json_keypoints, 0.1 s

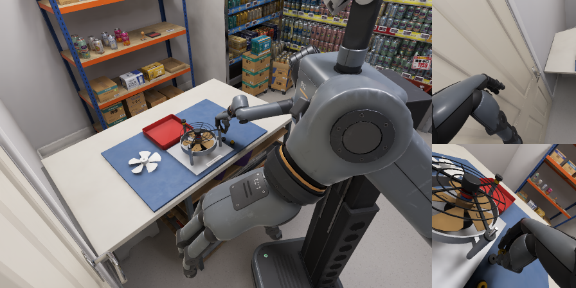R 327 -509 87, 0 1 -100, 68 -74 -1, 10, tips 17 32 123, 24 58 124, 6 58 125, -14 43 57. L 430 417 615, 0 0 -100, -100 0 0, 96, tips 17 13 122, 29 -106 123, 6 -107 125, -18 -107 121. Base. Camera 459 602 946, -6 -76 -65, -99 12 -5
{"right": {"points": [327.1, -510.6, 207.0, 317.4, -497.9, 87.1, 337.4, -519.7, 86.9], "thumb": [16.7, 31.7, 123.2], "index": [24.5, 57.9, 124.3], "middle": [5.6, 57.7, 124.8], "ring": [-13.5, 42.7, 57.1]}, "left": {"points": [429.6, 416.6, 734.5, 371.6, 416.5, 614.5, 487.6, 416.5, 614.5], "thumb": [16.9, 12.7, 121.9], "index": [29.1, -106.0, 123.5], "middle": [5.6, -106.9, 124.6], "ring": [-18.0, -107.0, 121.0]}, "base": [0.0, 0.0, 0.000]}

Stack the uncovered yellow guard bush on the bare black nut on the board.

{"right": {"points": [326.2, -511.7, 193.1, 319.5, -502.6, 73.2, 334.0, -516.5, 73.0], "thumb": [16.7, 37.7, 121.7], "index": [24.5, 55.1, 123.4], "middle": [5.6, 53.6, 123.0], "ring": [-13.4, 42.5, 57.3]}, "left": {"points": [429.1, 416.0, 734.8, 371.1, 416.0, 614.8, 487.1, 416.0, 614.8]}}
